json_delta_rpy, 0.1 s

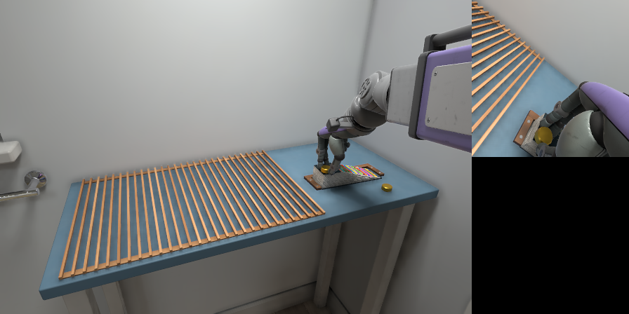R 652 -194 60, 0 0 -100, 100 -5 0, 16, tips 13 31 122, 24 63 123, 7 61 123, -8 29 64, -17 31 56. Base. Camera 147 208 396, 84 -29 -45, -33 -94 -1

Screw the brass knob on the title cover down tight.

{"arm": {"grip": 0.01, "middle": {"middle_x": -0.5, "middle_y": 1.6, "middle_z": 0.1}}}
